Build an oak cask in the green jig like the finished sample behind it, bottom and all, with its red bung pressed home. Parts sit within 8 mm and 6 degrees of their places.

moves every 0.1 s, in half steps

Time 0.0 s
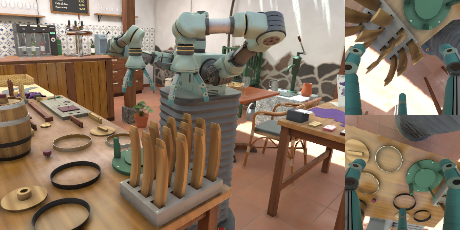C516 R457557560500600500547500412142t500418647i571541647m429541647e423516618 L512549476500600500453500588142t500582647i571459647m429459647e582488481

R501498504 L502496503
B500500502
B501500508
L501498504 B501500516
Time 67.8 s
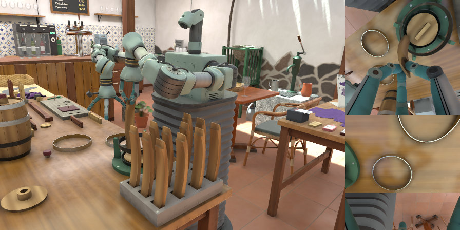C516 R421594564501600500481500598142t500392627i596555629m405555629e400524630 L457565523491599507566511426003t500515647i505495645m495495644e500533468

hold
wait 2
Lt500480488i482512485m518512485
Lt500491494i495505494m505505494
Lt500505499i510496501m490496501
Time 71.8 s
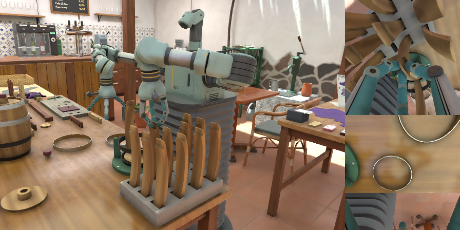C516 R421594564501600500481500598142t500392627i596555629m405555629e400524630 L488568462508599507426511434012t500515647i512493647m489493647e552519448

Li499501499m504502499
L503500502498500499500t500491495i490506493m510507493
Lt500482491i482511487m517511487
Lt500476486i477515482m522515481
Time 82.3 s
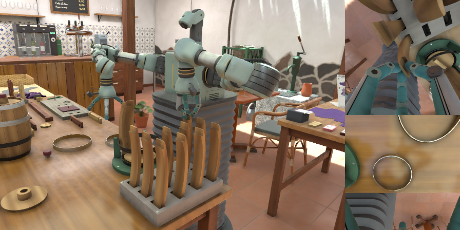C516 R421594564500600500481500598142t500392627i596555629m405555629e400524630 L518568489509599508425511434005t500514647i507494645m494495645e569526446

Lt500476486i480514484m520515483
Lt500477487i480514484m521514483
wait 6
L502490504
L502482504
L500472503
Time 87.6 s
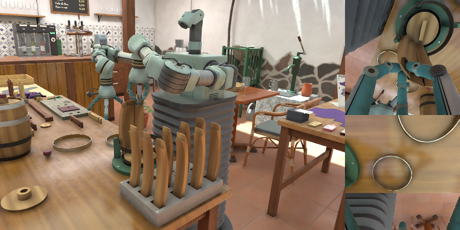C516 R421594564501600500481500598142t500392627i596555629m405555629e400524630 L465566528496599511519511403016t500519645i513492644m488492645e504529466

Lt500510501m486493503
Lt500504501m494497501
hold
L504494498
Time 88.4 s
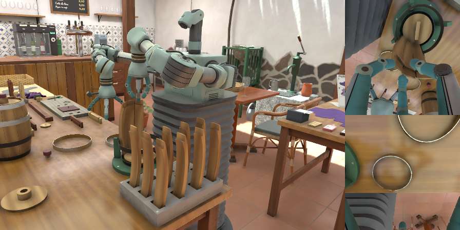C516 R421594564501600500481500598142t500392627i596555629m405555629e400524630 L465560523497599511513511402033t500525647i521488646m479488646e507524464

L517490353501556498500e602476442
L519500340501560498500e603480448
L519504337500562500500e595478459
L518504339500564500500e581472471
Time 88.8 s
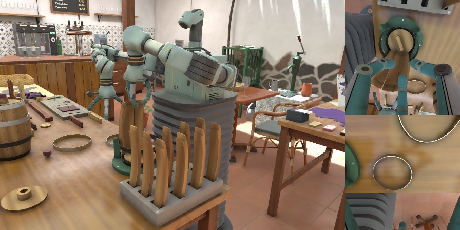C516 R421594564500600500481500598142t500392627i596555629m405555629e400524630 L468559493502599512476512404033t500525647i521488646m479488646e525520454

L517504341497564500500e570470481
L517504341497564500500e554470489
L518504342497564500500
L518504346498562499500
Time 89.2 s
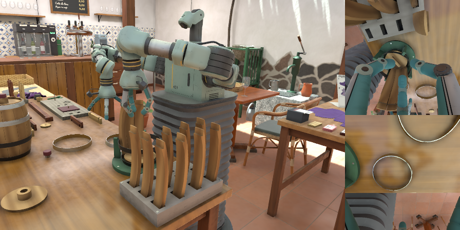C516 R421594564501600500481500598142t500392627i596555629m405555629e400524630 L471561466506599511442512419033t500525647i521488646m479488646e536515452

L517502368498554499500
L514502397498542499500
L508500440499526502500
hold
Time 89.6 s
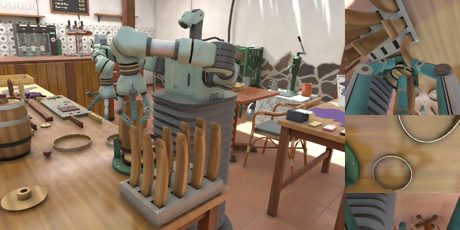C516 R421594564501600500481500598142t500392627i596555629m405555629e400524630 L473561449509599509426512434033t500525647i521488646m479488646e538511452

hold
hold
hold
L500512503498500499500t500495500i496502500m504502500
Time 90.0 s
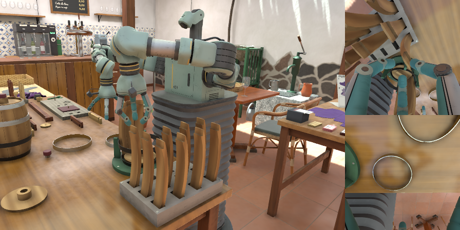C516 R421594564500600500481500598142t500392627i596555629m405555629e400524630 L473561449508599509425512435033t500525647i521488646m479488646e538511452

L500526503
L500536503497500500500t500495500i496502500m504502500
L500534503497500500500t500495500i496502500m504503500
L500524503t500495500i496502500m504503500
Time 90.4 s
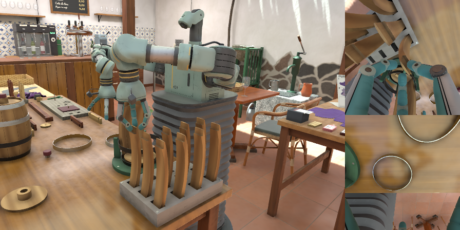C516 R421594564501600500481500598142t500392627i596555629m405555629e400524630 L473567449509599507425511435021t500518647i516490646m484491647e538514451

Lt500495500i496503500m504503500
L503502502t500495500i496503500m504502500
Lt500495500i496503500m504502500
Lt500501500i496502500m505502500
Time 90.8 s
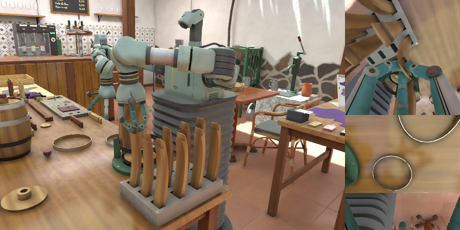C516 R421594564501600500481500598142t500392627i596555629m405555629e400524630 L472568449509599507425511435012t500514647i512493647m488493647e538515451

Lt500501499i498501500m505503500
Lt500494497i495503497m505503497
Lt500484493i486508491m512508491
Lt500477488i478513484m519512484
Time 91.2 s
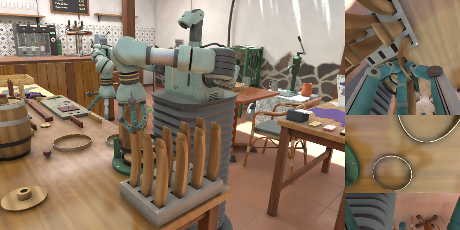C516 R421594564501600500481500598142t500392627i596555629m405555629e400524630 L472568449508599507425511435005t500514647i507494644m494495645e538515451

Lt500475486i480514485m519514485
Lt500476487i480514484m520514484
hold
hold
Lt500477486
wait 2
L503490502
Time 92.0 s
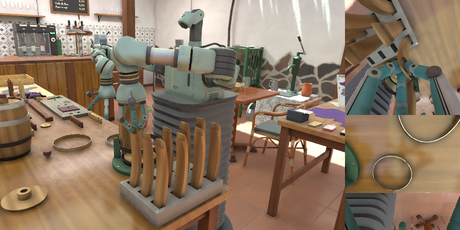C516 R421594564501600500481500598142t500392627i596555629m405555629e400524630 L472568449508599507425511435004t500514647i506494644m495494644e538515451

L503482502
L503474502
L503464502
L502442501
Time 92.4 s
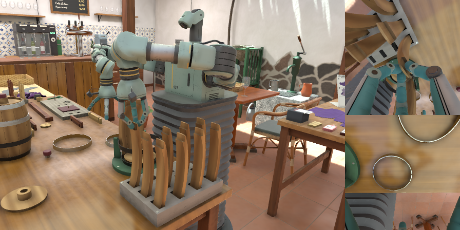C516 R421594564500600500481500598142t500392627i596555629m405555629e400524630 L473564449509599507425511435004t500514647i505494644m495494644e538513451

L500412500
L499380504500504500500
L499364509500512500500
L494380523500536500500
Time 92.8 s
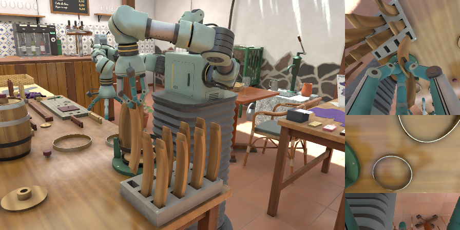C516 R421594564501600500481500598142t500392627i596555629m405555629e400524630 L472548449509599507423511437004t500514647i505494644m495494644e536502456

L490414535500564500500
L486452544500584500500
L484478547500592500500
L484492547500596500500
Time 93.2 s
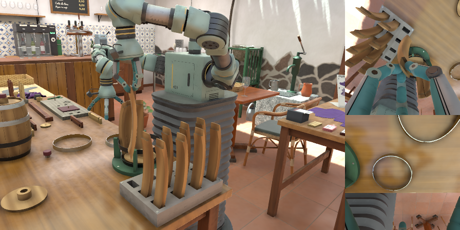C516 R421594564501600500481500598142t500392627i596555629m405555629e400524630 L469537456511599502403511481004t500514647i505494644m495494644e533492462

L484498550500596500500
L485498548500596500500
L484498550500596500500
L485498548500596500500e483496510
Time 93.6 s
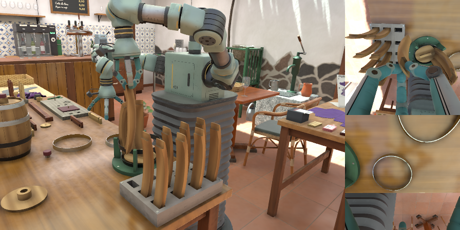C516 R421594564501600500481500598142t500392627i596555629m405555629e400524630 L466537465510599495408511537004t500514647i505494644m495494644e530489465

L485498548502596501500
L484498547502596501500
L484498547502596501500
L484496547500596500500
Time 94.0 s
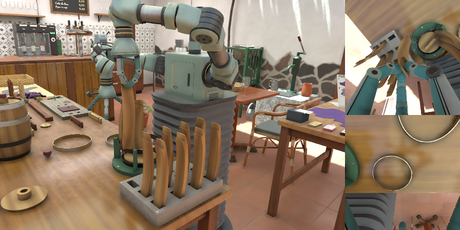C516 R421594564501600500481500598142t500392627i596555629m405555629e400524630 L463537472506599491442511581004t500514647i505494644m495494644e529488467

L485496548500594500500
L485496548500594500500
L487498547502596501500
L487498547502596501500
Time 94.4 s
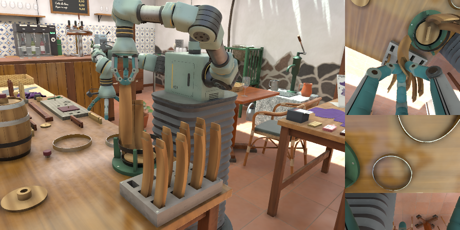C516 R421594564501600500481500598142t500392627i596555629m405555629e400524630 L460537480500599489495511599004t500514647i505494644m495494644e527487468

L487498547502596501500
L487498547500596500500
L485496546500596500500
L485496546500596500500
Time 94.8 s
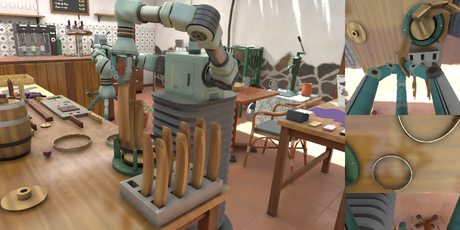C516 R421594564501600500481500598142t500392627i596555629m405555629e400524630 L457537487495599490543511590004t500514647i505494644m495494644e526486470

L485498546502596501500
L485498546502596501500
L486498544502592501500
L489498536500576500500
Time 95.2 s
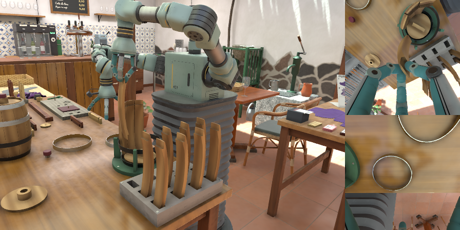C516 R421594564501600500481500598142t500392627i596555629m405555629e400524630 L454537495491599495584510553004t500514647i505494644m495494644e524486471

L493498527500556500500
L495498521500542500500
L497498518499534502500e503468524
L501498513500524503500e513452534
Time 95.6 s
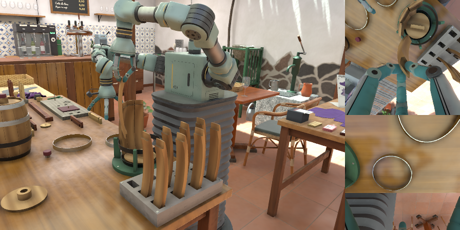C516 R421594564501600500481500598142t500392627i596555629m405555629e400524630 L452537500490599498597511523004t500514647i505494644m495494644e522486472

Le514458529
hold
hold
L502498497500500500500
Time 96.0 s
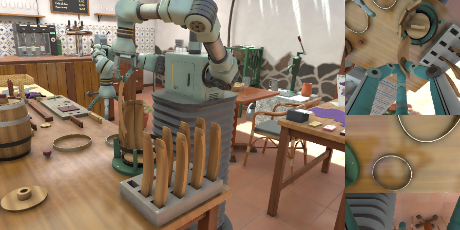C516 R421594564501600500481500598142t500392627i596555629m405555629e400524630 L452537501489599499597511520004t500514647i505494644m495494644e524480476

hold
hold
L492496514499502502500
L483500527
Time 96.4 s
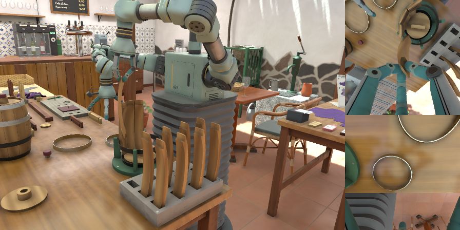C516 R421594564501600500481500598142t500392627i596555629m405555629e400524630 L451537501489599499597511520004t500514647i505494644m495494644e524480476

L483520527
L493544517499500502500
L501570508
L508584503
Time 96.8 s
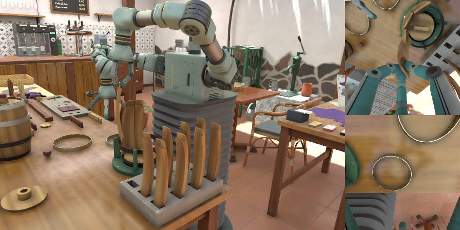C516 R421594564501600500481500598142t500392627i596555629m405555629e400524630 L449545504488599498597512519004t500514647i505494644m495494644e520483476

L510588502
L512582504500500503500
L511570505
L509558504
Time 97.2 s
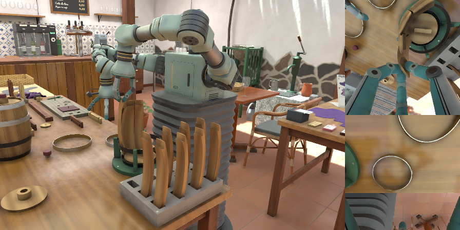C516 R421594564501600500481500598142t500392627i596555629m405555629e400524630 L450559505487599498597513519004t500514647i505494644m495494644e518490471

L509548501
L507538500
L506524499
hold
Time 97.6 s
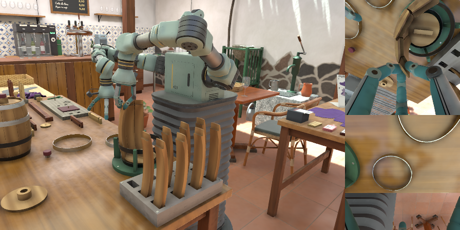C516 R421594564501600500481500598142t500392627i596555629m405555629e400524630 L451566505487599498597513519004t500514647i505494644m495494644e517494469

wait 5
L504498498
hold
hold
hold
Li481514484m519514484
Lt500484491i489509491m512509490
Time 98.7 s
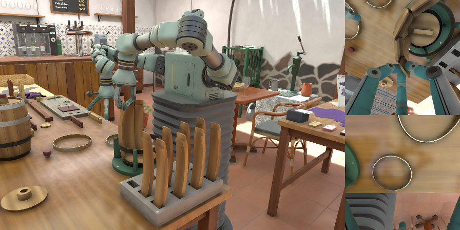C516 R421594564501600500481500598142t500392627i596555629m405555629e400524630 L451566505487599498597513519004t500514647i505494644m495494644e517494469

Lt500499497i504501499m496501499
Lt500509499i514494502m485494502
Lt500511500i515494503m485494503
Lt500511501i513494503m487494503
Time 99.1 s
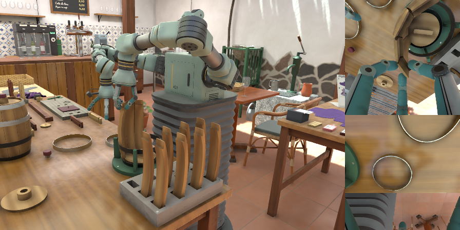C516 R421594564501600500481500598142t500392627i596555629m405555629e400524630 L451566505487599498597513519026t500523646i517490646m482490646e517494469

Lt500504500i506497501m494497501
hold
L504492501499498502500t500499500
L510468497499490502500
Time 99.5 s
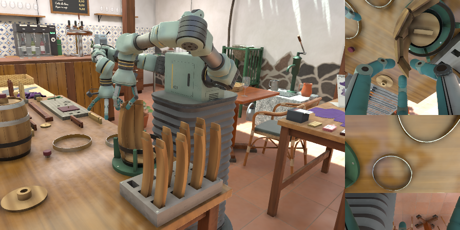C516 R421594564501600500481500598142t500392627i596555629m405555629e400524630 L451566505487599498597514519033t500525646i521488646m479488646e517494469

L519444491500474500500
L537446479500448500500
L551466470500422500500
L561488462500406500500
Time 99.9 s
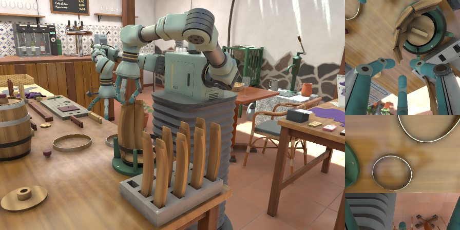C516 R421594564501600500481500598142t500392627i596555629m405555629e400524630 L457558501488599493586514549033t500525647i521488646m479488646e522489469

L563496459501400498500
L563498459501398498500e540488489
L563500459501398498500
L562500460500398500500
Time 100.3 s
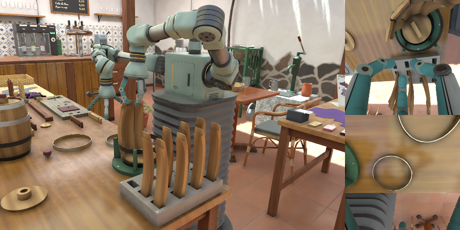C516 R421594564501600500481500598142t500392627i596555629m405555629e400524630 L467558494494599489543513589033t500525647i521488646m479488646e530487467

L565500460500398500500
L563500459500398500500
L563502459500398500500
L563502459500398500500
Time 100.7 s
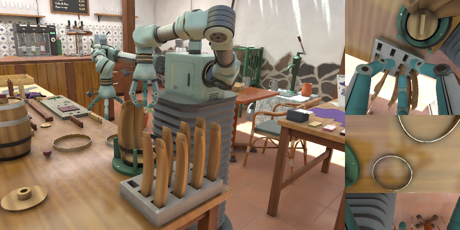C516 R421594564501600500481500598142t500392627i596555629m405555629e400524630 L476559488501599488492512599033t500525647i521488646m479488646e538487464

L563502459500398500500
L563500459501398498500
L563500459500398500500
L563502459500398500500e556512483
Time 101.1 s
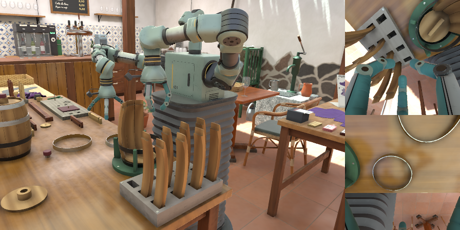C516 R421594564501600500481500598142t500392627i596555629m405555629e400524630 L488559479508599491431512572033t500525647i521488646m479488646e547489460

L563502459500398500500
L563502459500398500500
L563500459500398500500
L563500459500398500500
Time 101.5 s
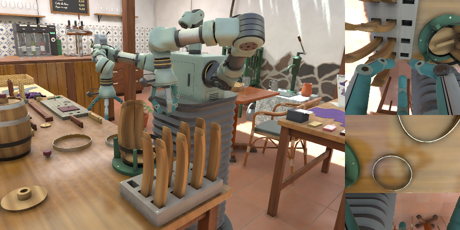C516 R421594564501600500481500598142t500392627i596555629m405555629e400524630 L499560472511599498403512520033t500525647i521488646m479488646e559492457

L563502459500398500500
L563502459500398500500
L563502459499400502500
L558500463499406502500
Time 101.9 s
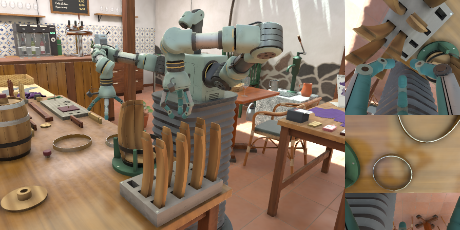C516 R421594564501600500481500598142t500392627i596555629m405555629e400524630 L509561465510599505409511461033t500525647i521488646m479488646e572498455

L551500470500420500500e557524499
L534500480500446500500
hold
hold
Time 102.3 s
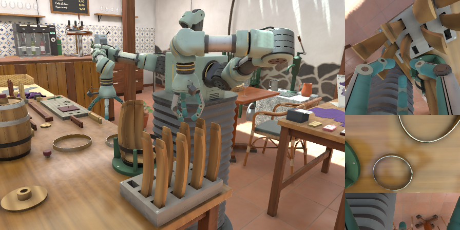C516 R422594564500600500481500598142t500392627i596555629m405555629e400524630 L515561462507599508424511436033t500525647i521488646m479488646e581501455

hold
hold
hold
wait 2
L501496506
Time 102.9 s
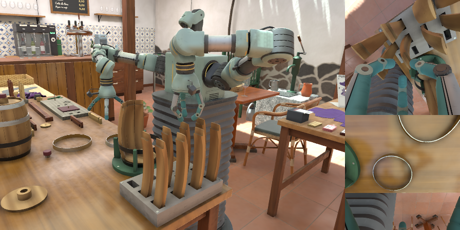C516 R421594564500600500481500598142t500392627i596555629m405555629e400524630 L515561462508599508424511435033t500525647i521488646m479488646e581501455

hold
hold
hold
hold
L500512503t500495500i496502500m504502500
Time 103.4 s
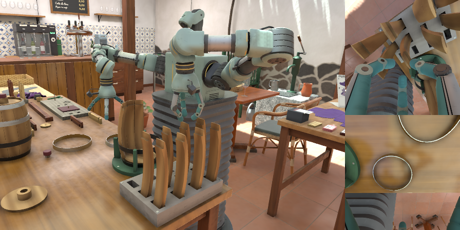C516 R421594564500600500481500598142t500392627i596555629m405555629e400524630 L514561462508599508424511435033t500525647i521488646m479488646e581501455

L499528502500498497500
L499538502t500495500m504502500
L500538503t500495500i496502500m504502500
L502524501t500495500i496502500m504502500
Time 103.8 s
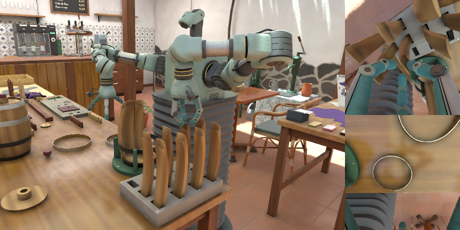C516 R421594564500600500481500598142t500392627i596555629m405555629e400524630 L514567462509599508425512435023t500518647i517490646m483490647e579504454

Lt500495500i496502500m504502500
Lt500495500i496503500m504503500
Lt500497500i496503500m504503500
Lt500500499i496503500m504503500
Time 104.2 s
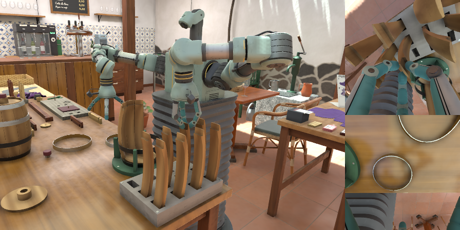C516 R421594564500600500481500598142t500392627i596555629m405555629e400524630 L514568462509599507425511435014t500514647i513492646m487492647e579504453

L502498504i496502500m505502500
Lt500498499i500500499m501500499
Lt500489496i491505495m509505494
Lt500481491i483511488m517511488
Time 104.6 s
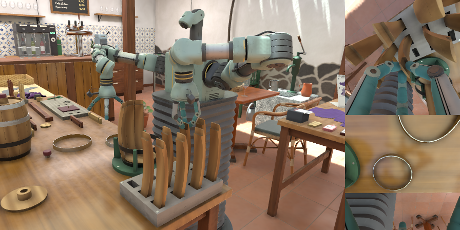C516 R421594564500600500481500598142t500392627i596555629m405555629e400524630 L514568462509599508425512435010t500515647i510494646m490494646e579504453

Lt500477487i476514482m523514482
Li479514483
hold
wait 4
L500490503
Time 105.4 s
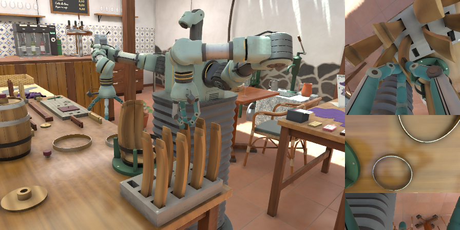C516 R421594564500600500481500598142t500392627i596555629m405555629e400524630 L514568462509599507425511435004t500514647i505494644m495494644e580504453

L500484503
L500474503i481514484
L500466503
L502442501
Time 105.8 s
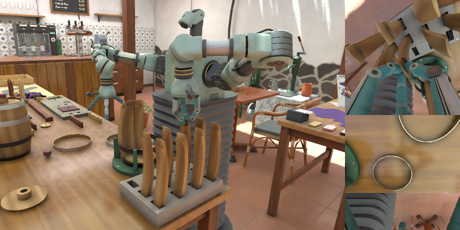C516 R421594564500600500481500598142t500392627i596555629m405555629e400524630 L514564462509599508425511435004t500514647i506494644m495494644e580503454

L500414503
L498384506
L495368518501496498500e483426535
L477382550500488500500
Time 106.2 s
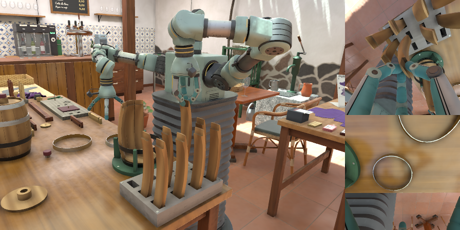C516 R421594564500600500481500598142t500392627i596555629m405555629e400524630 L513545463509599508426512434004t500514647i505495644m495495644e579495458

L459408583500480500500
L441448612498474499500
L432476628500470500500
L429492636500468500500e408468516
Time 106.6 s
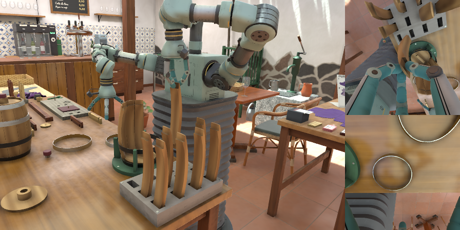C516 R421594564500600500481500598142t500392627i596555629m405555629e400524630 L503537482508599508437511423004t500514647i505495644m495495644e569485462

L431498637502468501500e402468521
L431498637502468501500e396466530
L431498637502468501500
L431500637502468501500
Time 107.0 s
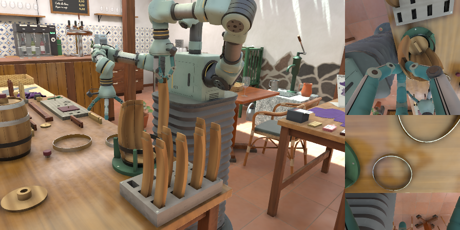C516 R421594564500600500481500598142t500392627i596555629m405555629e400524630 L491536505506599509452511413004t500514647i505495644m495495644e552479467

L432500631502468501500
L442500613502472501500
L455498588502478501500
L475498553502486501500
